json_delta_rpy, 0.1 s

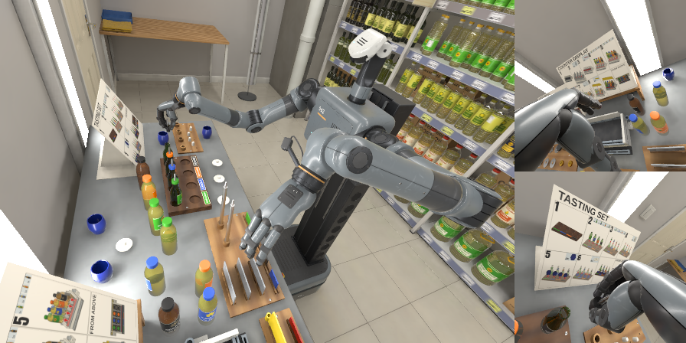R 678 -345 211, -1 0 -100, 69 -72 0, 16, tips 17 30 123, 25 64 125, 6 62 124, -13 42 57. L 558 377 378, 0 0 -100, -91 -42 0, 96, tips 17 13 122, 29 -106 123, 6 -107 125, -18 -107 121. Base. Camera 769 637 815, -39 -66 -64, -91 37 17

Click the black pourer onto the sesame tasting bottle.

{"right": {"position": {"x": 3.5, "y": 10.8, "z": -5.7}, "grip": 0.02}}
